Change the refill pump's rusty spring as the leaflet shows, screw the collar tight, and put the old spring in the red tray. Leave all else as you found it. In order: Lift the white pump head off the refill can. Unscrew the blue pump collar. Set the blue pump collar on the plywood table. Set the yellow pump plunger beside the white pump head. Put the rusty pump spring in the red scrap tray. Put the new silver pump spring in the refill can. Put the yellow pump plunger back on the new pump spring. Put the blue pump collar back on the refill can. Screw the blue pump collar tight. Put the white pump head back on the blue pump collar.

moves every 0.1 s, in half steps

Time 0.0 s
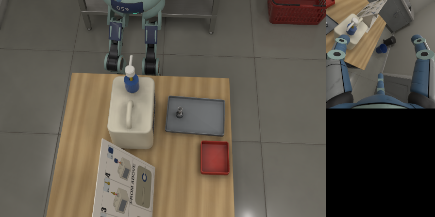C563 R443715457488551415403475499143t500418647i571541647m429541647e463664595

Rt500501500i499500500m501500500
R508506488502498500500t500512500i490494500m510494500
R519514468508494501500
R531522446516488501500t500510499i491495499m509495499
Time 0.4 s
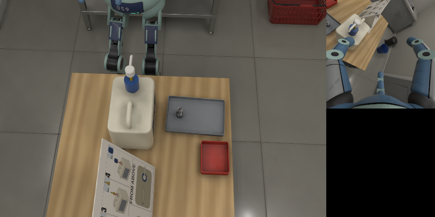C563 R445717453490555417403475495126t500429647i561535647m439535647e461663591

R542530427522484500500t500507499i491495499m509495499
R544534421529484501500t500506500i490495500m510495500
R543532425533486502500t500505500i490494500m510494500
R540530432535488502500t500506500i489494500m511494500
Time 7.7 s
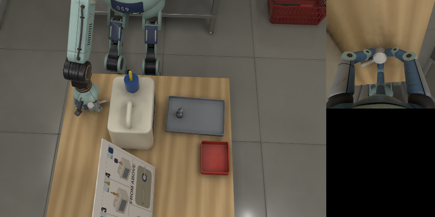C563 R427822415500600500425500567025t500478645i517509645m483510645e442706483

hold
hold
Rt500507497i491495496m508494496
Rt500502499i497498499m503498499
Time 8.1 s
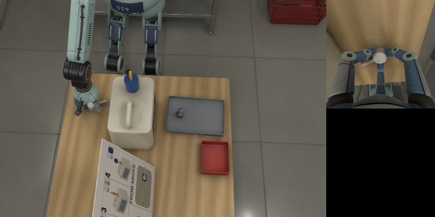C563 R427822415500600500425500567025t500477645i517510645m483510645e442706483

Rt500499500i501500500m499501500
Rt500497500i503501500m497502500
Rt500497500i503501500
hold
Ri502502500m497501500
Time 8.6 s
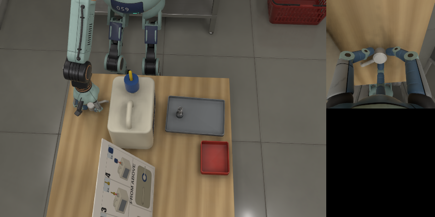C563 R427822415500600500425500567032t500474646i520511645m481512645e442706483

Rt500499501i503502501m496502501
R500496500t500498501i503502501
R500478500m497502502
R500456500500502500500t500493500i507504501m493504501
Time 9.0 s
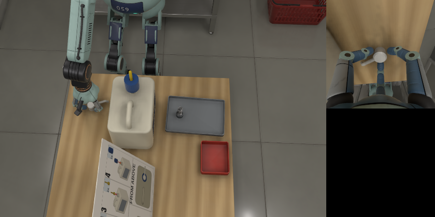C563 R427820415500600500425500567038t500472646i523513646m477513646e442705484

R502432502500510500500t500488500i511507501m489506501
R506414501500516500500
R514404499500520500500i507504500
R522404498502520500500m497502500
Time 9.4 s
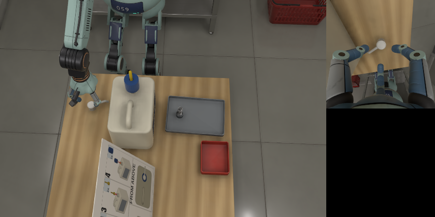C563 R428805416500600499431501573060t500461646i532519647m467519647e444696490

R530406497502520500500
R536410497502518500500
R540412497500518500500
R544412496500518500500
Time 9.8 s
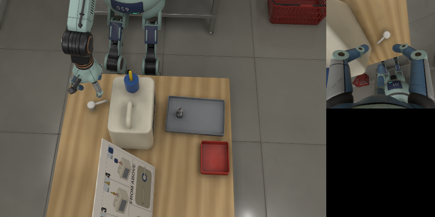C563 R436782415500600499444501583064t500460646i535520647m466520647e448688496

R548414497502516500500
R552416497502514500500
R554420496500514500500
R558424497500514500500
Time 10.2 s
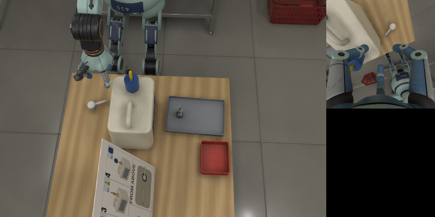C563 R447764414500600500454500589064t500460646i535520647m466520647e453683500

R564426496500512500500
R568434496500510500500
R574448495502510500500
R574468495502508500500
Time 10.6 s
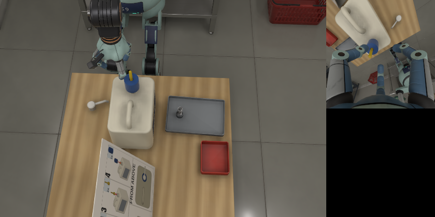C563 R463749413500600500462500592064t500460646i535520647m466520647e458682500

R554500496500508500500
R528522499500508498500
R508520501
R500508500
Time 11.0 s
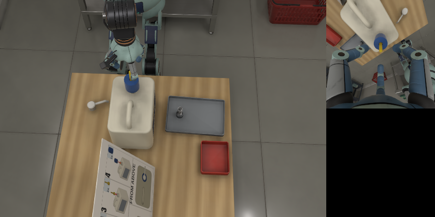C563 R470751413500600500467500594064t500460646i535520647m466520647e461683500

R500502500500500500500
R500500500
hold
hold
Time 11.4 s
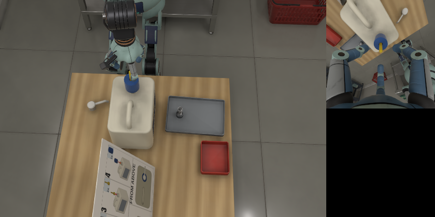C563 R470751413500600500467500594064t500460646i535520647m466520647e461683499

R500518500t500502499i497498499m504498499
R500536500t500507499i490495498m510494498
R500548498t500503500i496498499m504497499
R500552500t500499501i501501501m498501501
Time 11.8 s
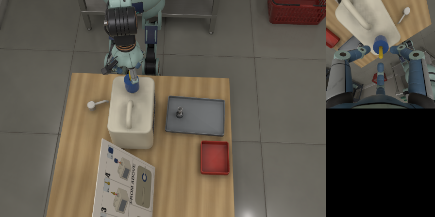C563 R470760413500600500467500594052t500465646i529517645m472516646e461684499

R500556500m495503501
R500554500t500500501i501500501m500500501
R500546500t500505499i494496499m507496499
R500534500t500503500i498499500m502499500
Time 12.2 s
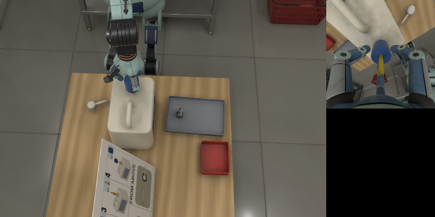C563 R470770413500600500467500594051t500465646i529516646m472516646e461686497

R500520500t500506498i493496498m507496498
Rt500499500i502501500m498502500
Ri502501501
Rt500503501i502501501m499501501
